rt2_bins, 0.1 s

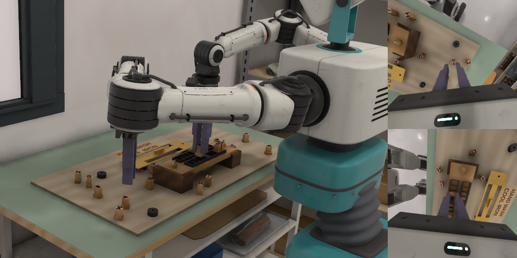R 391 65 105, 0 0 -100, 100 9 0, 15. L 390 327 92, 0 -1 -100, -62 78 0, 24. Base. Camera -451 1110 615, 61 -73 -32, -75 -66 8

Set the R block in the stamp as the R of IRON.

0 128 128 127 128 128 128 239 128 129 121 128 128 128 207 128 128 128
